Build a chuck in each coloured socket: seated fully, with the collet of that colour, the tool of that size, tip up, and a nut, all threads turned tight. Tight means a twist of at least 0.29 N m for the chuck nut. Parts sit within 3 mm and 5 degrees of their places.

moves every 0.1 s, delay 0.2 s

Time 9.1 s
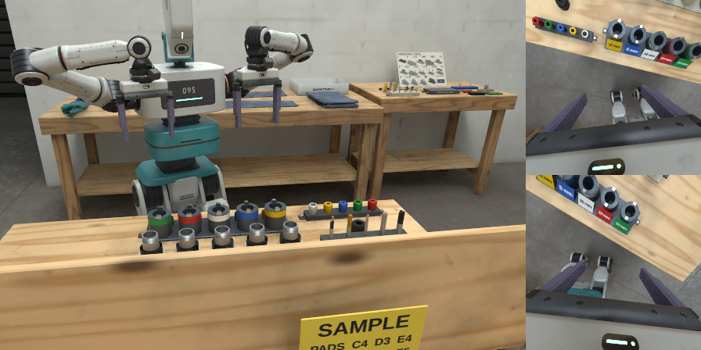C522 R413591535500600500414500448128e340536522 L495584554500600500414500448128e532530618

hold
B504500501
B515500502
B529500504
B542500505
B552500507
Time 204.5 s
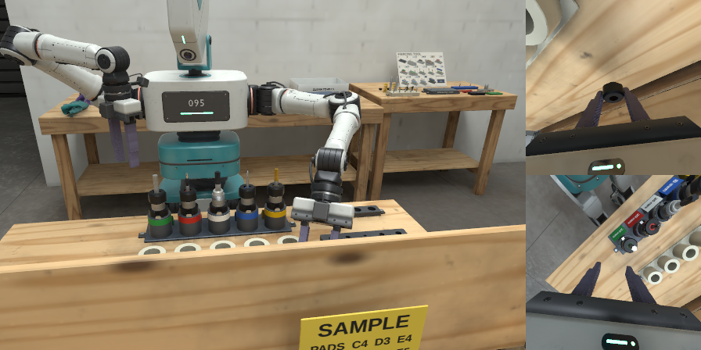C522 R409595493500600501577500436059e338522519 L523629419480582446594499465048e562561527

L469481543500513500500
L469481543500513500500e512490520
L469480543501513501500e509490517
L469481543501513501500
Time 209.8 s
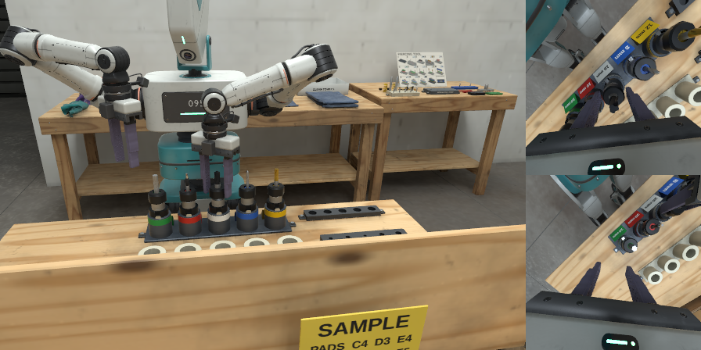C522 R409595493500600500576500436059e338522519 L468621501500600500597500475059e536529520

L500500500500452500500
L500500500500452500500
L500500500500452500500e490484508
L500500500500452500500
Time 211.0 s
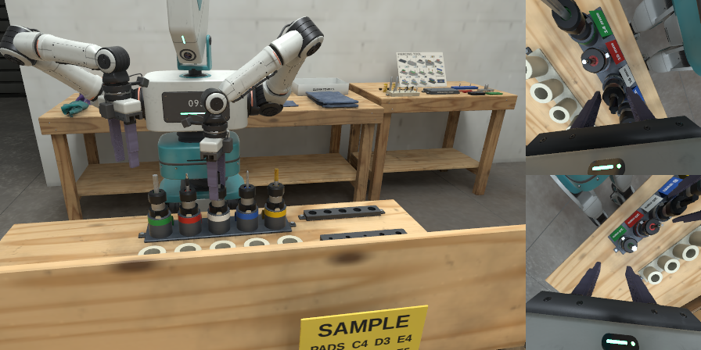C522 R409595493500600500577500436059e338522519 L468621501500600500518500598059e527515527

hold
L500500500500501500460
L500500500500501500490
L500500500500500500490
L500500500500500500490
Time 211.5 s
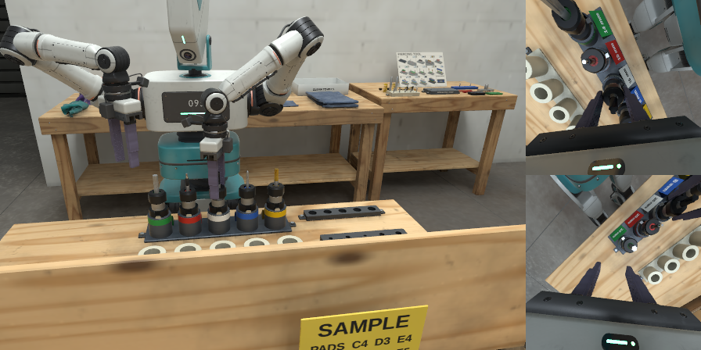C522 R409595493500600500577500436059e338522519 L468621501500600500518500598048e527515527

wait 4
L500501500500508500500
L500503500500518500500
L500503500500532500500
L500503500500546500500
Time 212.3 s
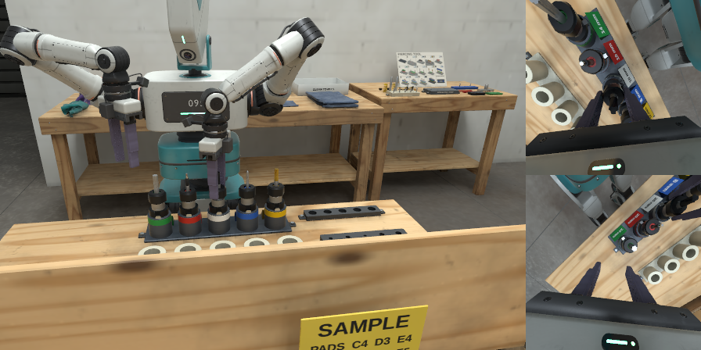C522 R409595493500600500577500436059e338522519 L468621501500600500531500595048e528517526

L500503500500552500500
L500503500500553500500
L500503500500553500500e508515492
L500503499500553500500
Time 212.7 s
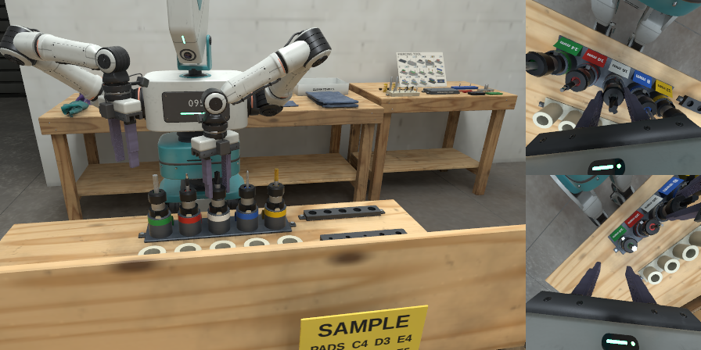C522 R409595493500600500577500436059e338522519 L468621501500600500587500550048e533524522

L500503499500553500500
L500503499500553500500
L499503499500553500500e505514494
L499503499500553500500
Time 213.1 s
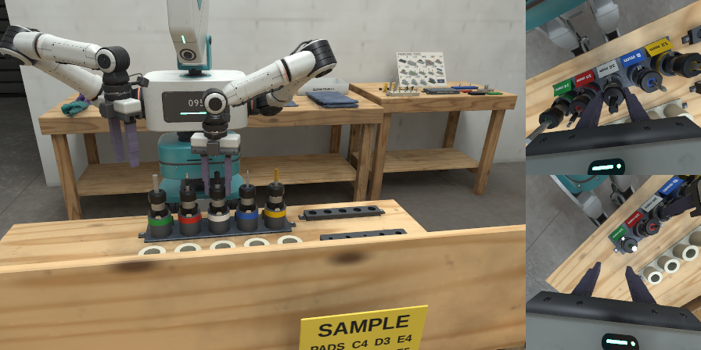C522 R409595493500600500577500436059e338522519 L468621501500600500596500472048e537530519

L499503499500553500500
L499503500500554500500
L499503500500554500500e503512495
L499503500500553500500
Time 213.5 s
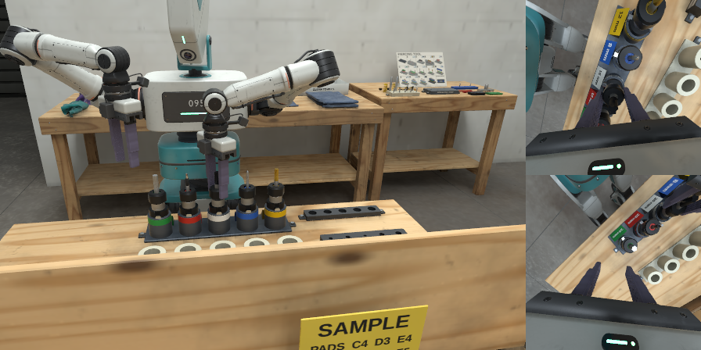C522 R409595493500600500577500436059e338522519 L468621501500600500547500412048e539536517

L499503500500553500500
L499503500500553500500
L499503500500553500500e501510496
L499503500500553500500
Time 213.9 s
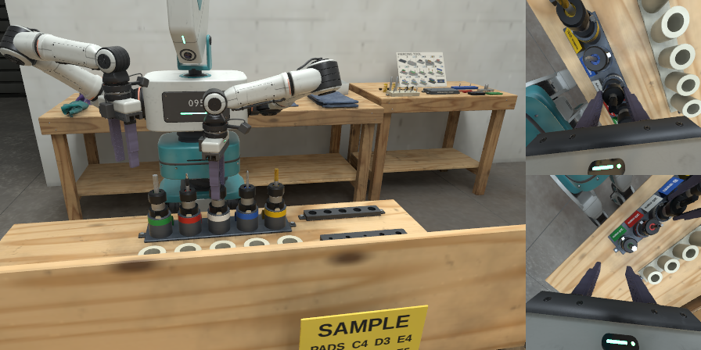C522 R409595493500600500577500436059e338522519 L468621501500600500469500405048e541541515

L499503500500553500500
L499503500500553500500
L499503500500554500500e500509497
L499503500500554500500
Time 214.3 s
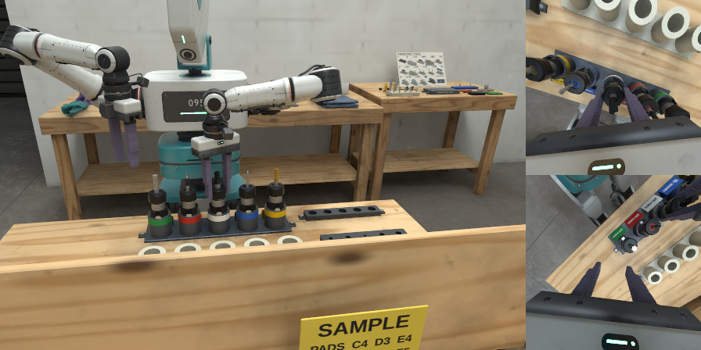C522 R409595493500600500577500436059e338522519 L468621501500600500410500456048e541546514

L499503500500553500500
L499503500500553500500
L499503500500553500500e500508498
L500503500500553500500
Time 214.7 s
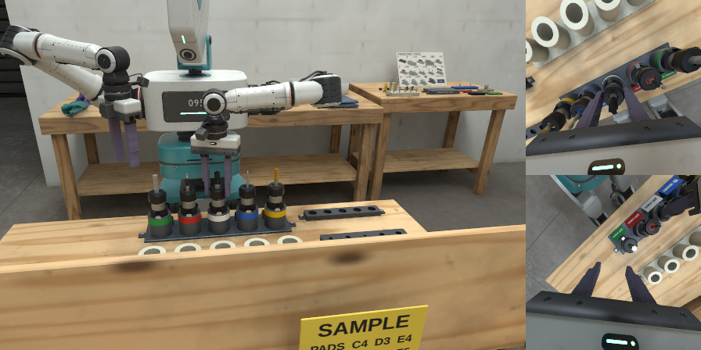C522 R409595493500600500577500436059e338522519 L468622501500600500406500535048e542550513

L500503500500553500500
L500503500500550500500
L500503500500531500500e500503499
L500503500500511500500
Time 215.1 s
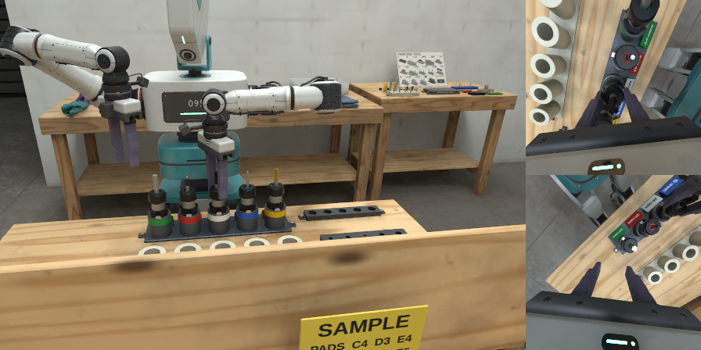C522 R409595493500600500576500436059e338522519 L468622501500600500458500591048e542553512

hold
hold
L500501500500500500511
L500500500500496500500
L500500500500477500500
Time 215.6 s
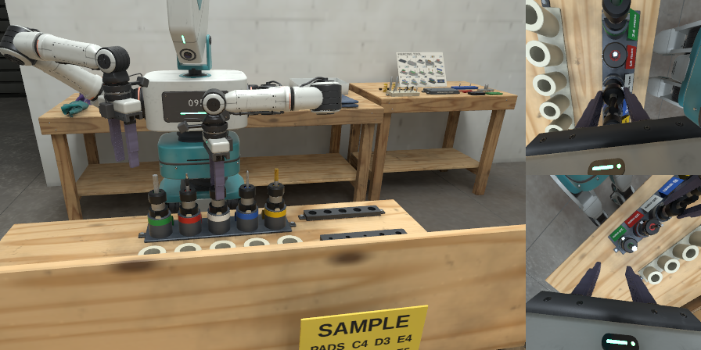C522 R409595493500600500577500436059e338522519 L468622501500600500467500594048e542553512

L500500500500457500500
L500500500500448500500
L500500500500446500500e499491502
L500500500500446500500
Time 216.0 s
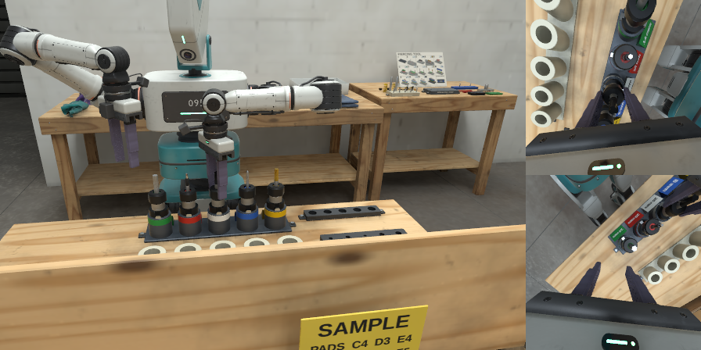C522 R409595493500600500577500436059e338522519 L468622501500600500430500571048e542551513

L500500500500447500500e499489503
L500500500500446500500
L500500500500446500500
L499500500500446500500e500489503
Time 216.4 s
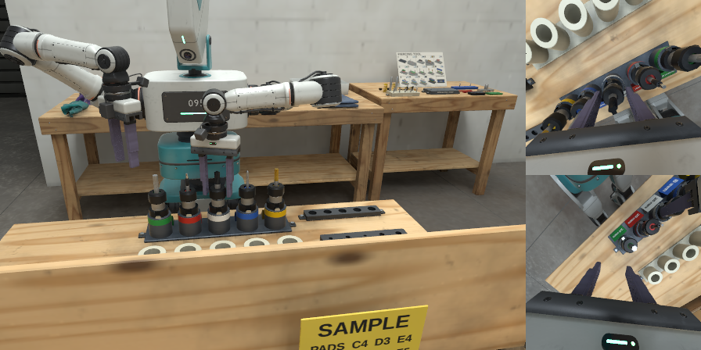C522 R409595493500600500576500436059e338522519 L468622501500600500400500497059e541547514

L500500500500446500500
L500500500500447500500
L500500500500447500500
L500500500500446500500e497487504
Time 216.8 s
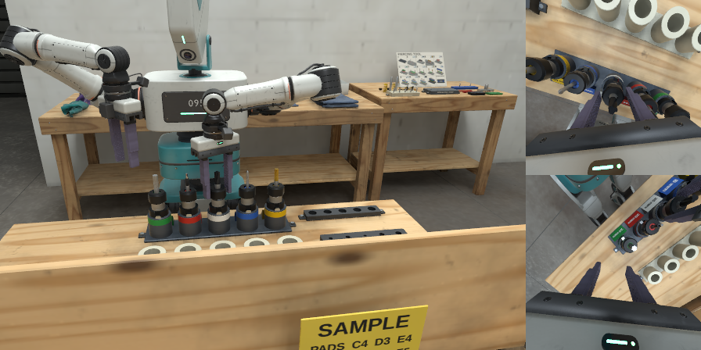C522 R409595493500600500577500436059e338522519 L468622501500600500435500424059e540543515

L500500500500446500500
L500499500500446500500
L500500500500446500500
L500500500500447500500e496486505
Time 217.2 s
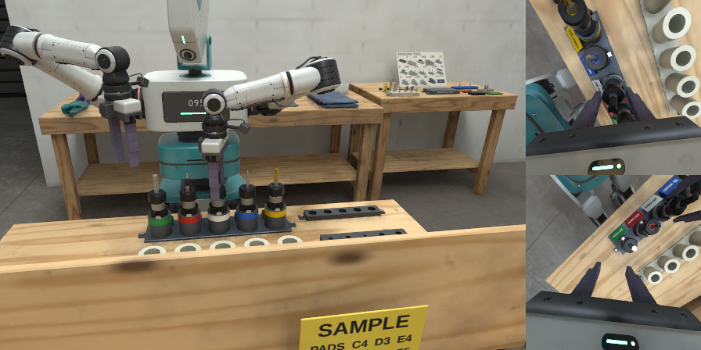C522 R409595493500600500577500436059e338522519 L468622501500600500511500401059e539537516

L500500500499447500500
L500500500499446500500
L500500500500446500500
L500500500500446500500e493484507
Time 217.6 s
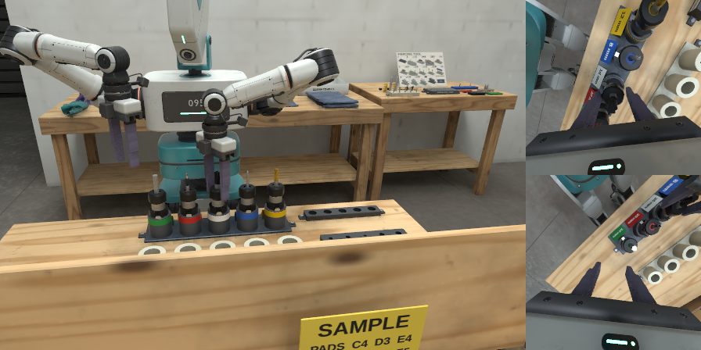C522 R409595493500600500577500436059e338522519 L468622501500600500580500440059e537532519

L500500500500446500500
L500500501500447500500
L500500500500447500500
L500500500500446500500e489482508
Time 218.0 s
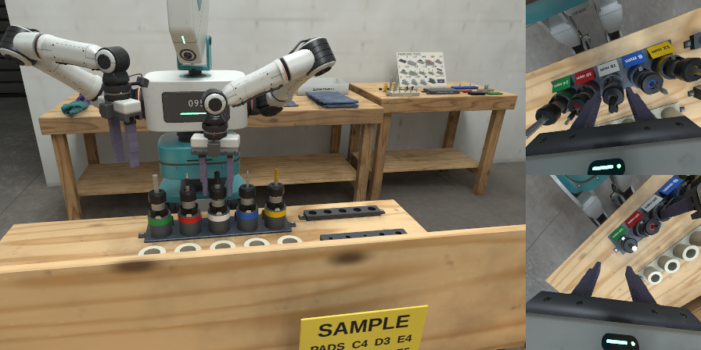C522 R409595493500600500576500436059e338522519 L468622501500600500598500519059e534525521

L500500500500446500500
L500500500500447500500
L500500500500450500500
L500500500500469500500
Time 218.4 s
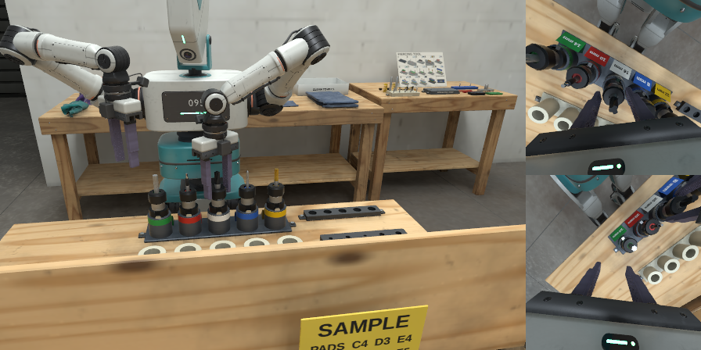C522 R409595493500600500577500436059e338522519 L468622501500600500553500585059e529518525

L500500500500490500500
L500500500
L500500500500500500460
L500500500500500500460
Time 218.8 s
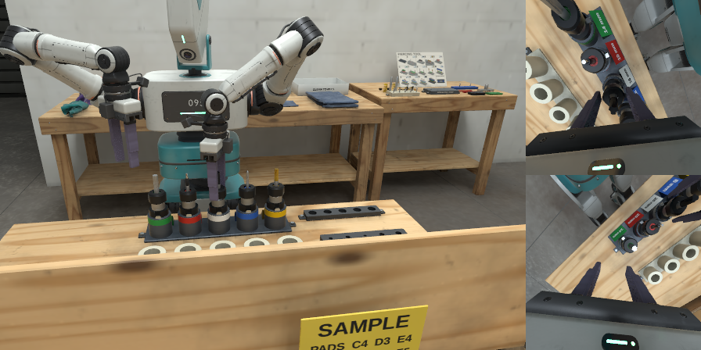C522 R409595493500600500577500436059e338522519 L468622501500600500518500598059e527515527

L500500500500501500460
hold
L500500500500500500500
L500500500500500500490
L500500500500500500490
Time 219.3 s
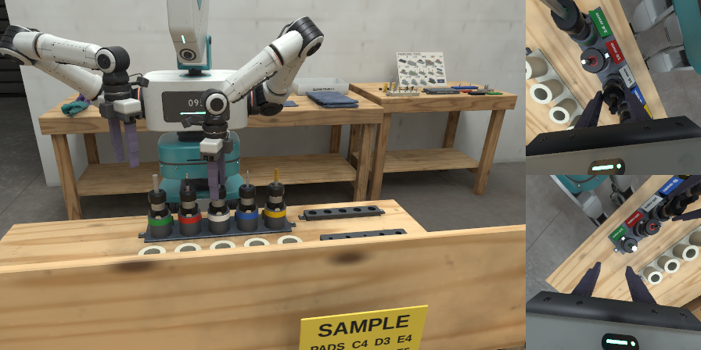C522 R409595493500600500577500436059e338522519 L468622501500600500519500598050e527515527

L500500500500500500490
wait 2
L500500500500523500500
L500500500500546500500
L500500500500553500500
L500500500500553500500
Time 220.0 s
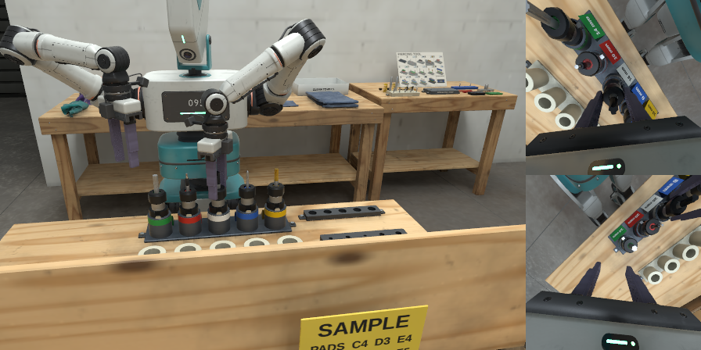C522 R409595493500600500577500436059e338522519 L468622501500600500551500586050e530519525

L500500500500554500500e509515493
L499500500500554500500
L499500500500553500500
L499500500500553500500
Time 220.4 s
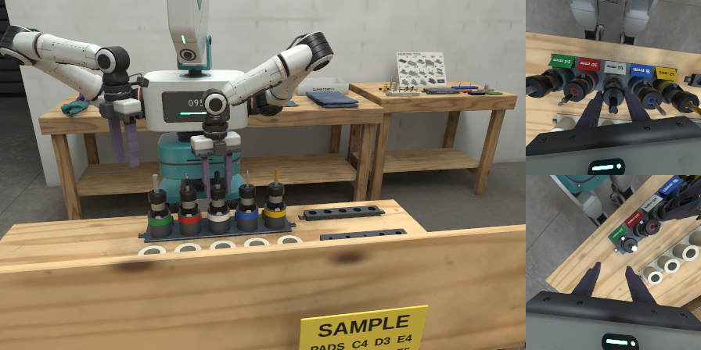C522 R409595493500600500576500436059e338522519 L468622501500600500598500522050e534526521

L499500500500554500500
L499500500500554500500e505512495
L499500500500554500500
L499500500500554500500
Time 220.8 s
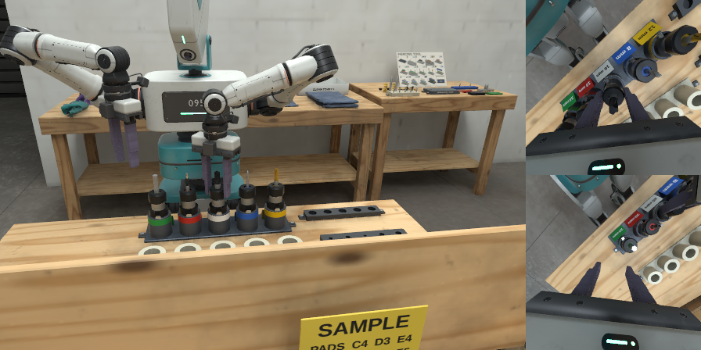C522 R409595493500600500576500436059e338522519 L468622501500600500583500444050e538532518

L499500500500554500500
L499500500500554500500e503511496
L499500500500554500500
L499500500500554500500
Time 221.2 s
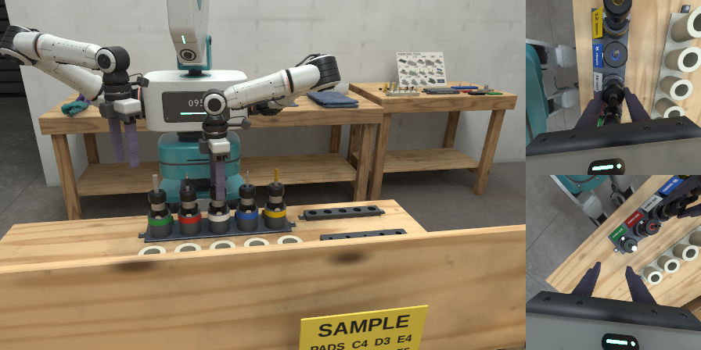C522 R409595493500600500577500436059e338522519 L468622501500600500515500401050e540538516

L499500500500554500500e502510497
L499500500500554500500
L499500500500554500500
L499500500500554500500e501508497
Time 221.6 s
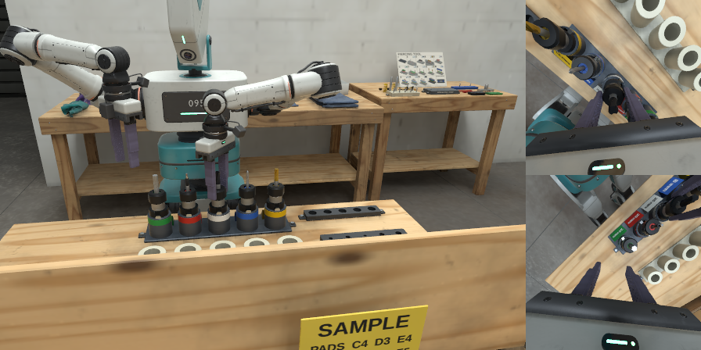C522 R409595493500600500576500436059e338522519 L468622501500600500438500422050e541543515

L499500500500554500500
L499500500500554500500
L499500500500553500500
L499500500500553500500e500507498
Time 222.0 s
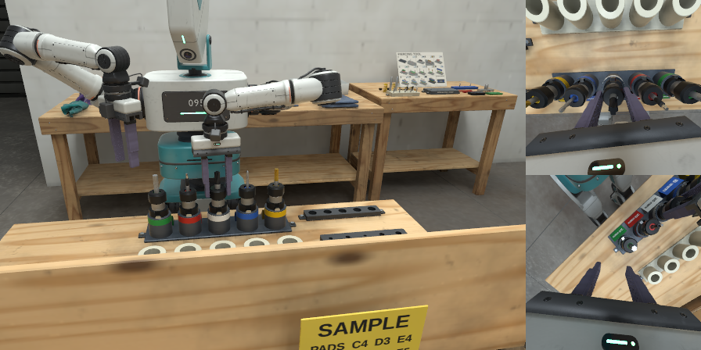C522 R409595493500600500577500436059e338522519 L468622501500600500400500493050e542548514

L499500500500554500500
L499500500500554500500
L499500500500554500500
L499500500500550500500e500505499
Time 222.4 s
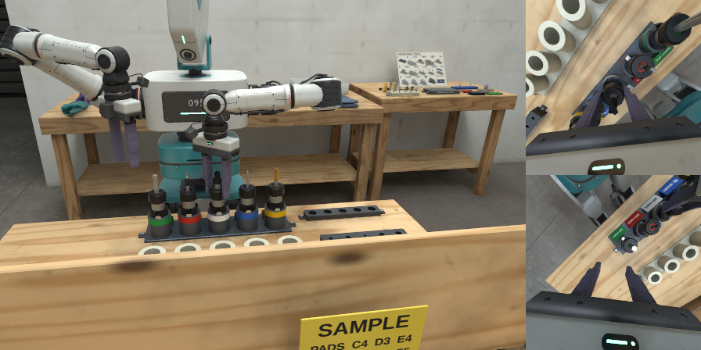C522 R409595493500600500577500436059e338522519 L468622501500600500427500568050e542552513

L500500500500531500500
L500500500500511500500
hold
hold
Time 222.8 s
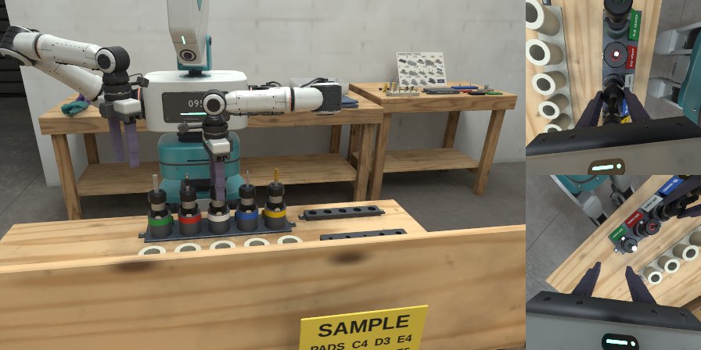C522 R409595493500600500576500436059e338522519 L468622501500600500467500594050e542553512

L499500500500500500510
hold
hold
hold
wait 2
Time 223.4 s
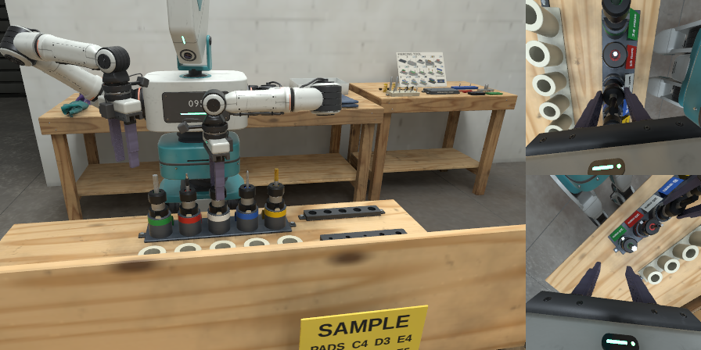C522 R409595493500600500577500436059e338522519 L467622501500600500467500594060e542553512

L501500500500496500500
L501500500500477500500
L500500500500457500500
L500500500500448500500e500491502
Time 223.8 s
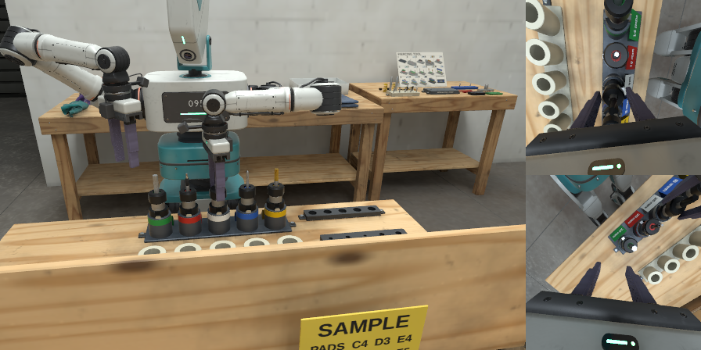C522 R409595493500600500577500436059e338522519 L468622501500600500453500588060e542553512

L500500500500446500500
L500500501500446500500
L500500501500446500500e499491502
L500500500500446500500
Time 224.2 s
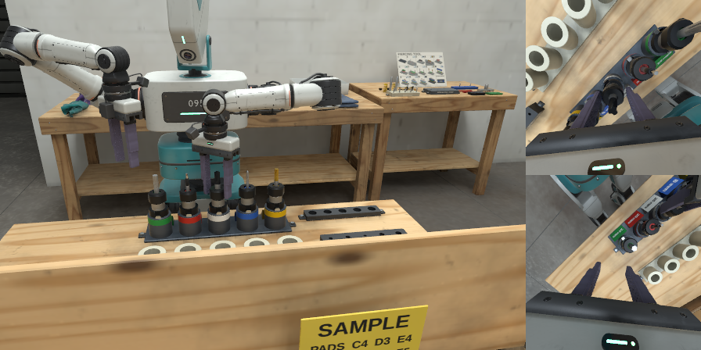C522 R409595493500600500577500436059e338522519 L468622501500600500404500527060e542550513

L500500500500447500500
L500500500500447501500e498490503
L500499500500446501500
L500500500500446500500
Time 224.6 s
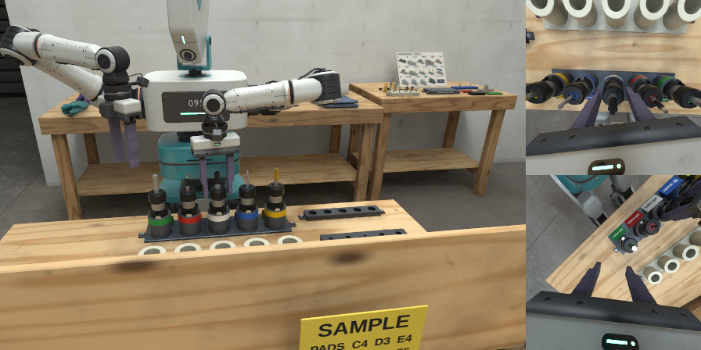C522 R409595493500600500577500436059e338522519 L468622501500600500415500448060e541545514

L500500500500446500500e497489503
L500500500500446500500
L500500500500447500500
L500500500500447500500e497487504
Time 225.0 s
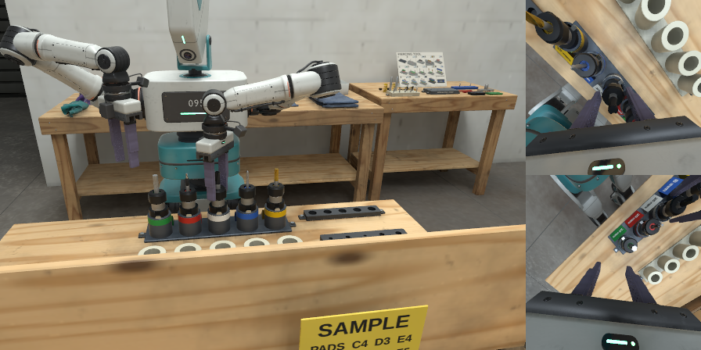C522 R409595493500600500577500436059e338522519 L468622501500600500481500402060e540541515

L500500500500446500500
L499499500500446500500
L500500500500446500500
L500500499499446500500e495485506
